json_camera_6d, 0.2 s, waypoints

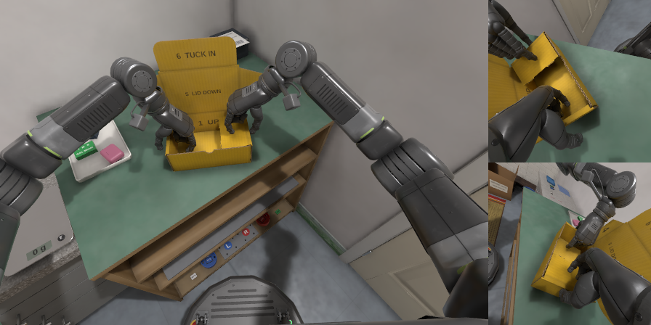R -5 -88 608, -4 57 82, -100 -1 -5, 24, tips 15 20 124, 15 74 126, 6 43 74, -10 40 66, -22 39 59. L -195 -41 636, -35 58 74, -92 -8 -37, 41, tips 15 -8 124, 15 -84 125, 6 -44 75, -10 -40 66, -21 -39 60. Base. Head -2 52. Camera 1365, -1 -58 -82
{"right": {"position": [-0.005, -0.088, 0.608], "rotation": [0.020, 0.819, -0.574, -0.999, -0.009, -0.047], "gripper": 0.024, "thumb": [0.015, 0.020, 0.124], "index": [0.015, 0.074, 0.126], "middle": [0.006, 0.043, 0.074], "ring": [-0.010, 0.040, 0.066], "little": [-0.022, 0.039, 0.059]}, "left": {"position": [-0.195, -0.041, 0.636], "rotation": [0.156, 0.810, -0.565, -0.924, -0.082, -0.373], "gripper": 0.041, "thumb": [0.015, -0.008, 0.124], "index": [0.015, -0.084, 0.125], "middle": [0.006, -0.044, 0.075], "ring": [-0.010, -0.040, 0.066], "little": [-0.021, -0.039, 0.060]}, "base": [0.000, 0.000, 0.000], "head": [-0.036, 0.909]}

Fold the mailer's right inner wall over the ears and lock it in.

{"right": {"position": [-0.001, -0.077, 0.630], "rotation": [0.100, 0.813, -0.574, -0.930, -0.129, -0.343], "gripper": 0.002, "thumb": [0.016, 0.031, 0.122], "index": [0.017, 0.064, 0.123], "middle": [0.006, 0.043, 0.070], "ring": [-0.010, 0.040, 0.062], "little": [-0.021, 0.040, 0.055]}, "left": {"position": [-0.195, -0.032, 0.646], "rotation": [0.161, 0.804, -0.573, -0.920, -0.088, -0.382], "gripper": 0.055, "thumb": [0.016, -0.009, 0.124], "index": [0.014, -0.111, 0.120], "middle": [0.006, -0.044, 0.075], "ring": [-0.010, -0.040, 0.065], "little": [-0.021, -0.039, 0.059]}, "base": [0.000, 0.000, 0.000], "head": [-0.043, 0.907]}
